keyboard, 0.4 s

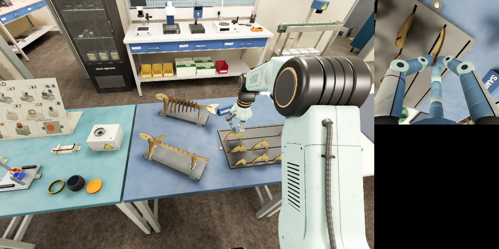R 242 581 522, 0 100 -4, -12 4 99, 3, tips 0 -15 146, 7 3 146, -6 2 146. Base. Camera 662, 0 73 69, 100 0 0

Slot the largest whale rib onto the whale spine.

> d1 r17 s3 x3 thumb 0 1 0 index -3 -2 -1 middle 1 -1 -1
